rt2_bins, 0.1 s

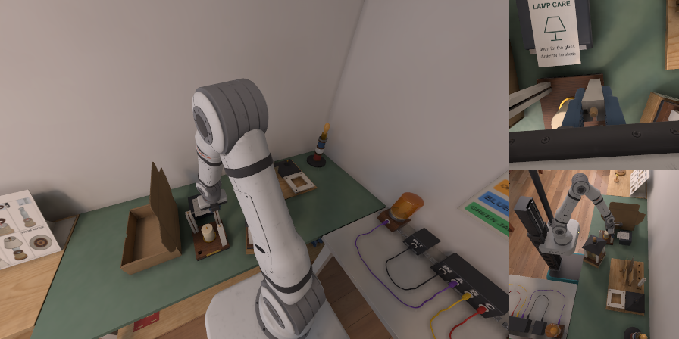R 490 107 147, 24 0 -97, 0 -100 0, 21. Base. Camera 1 117 799, 68 -29 -67, -39 -92 0

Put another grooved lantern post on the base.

0 128 128 128 128 128 128 255 128 128 128
